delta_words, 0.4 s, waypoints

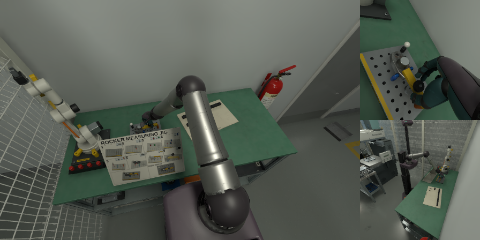R -208 838 598, 1 100 0, -74 0 68, 35, tips 15 22 125, 23 71 125, 6 72 125, -10 40 66, -22 40 59. Base. Head -11 53. Camera 927, 0 80 60, 100 0 0

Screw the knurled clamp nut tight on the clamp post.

R right 9 up 1 away 1 ccw 16 tipleft 1 close 17t500510500i500492500m500493500r500500500l500500499 B500500500
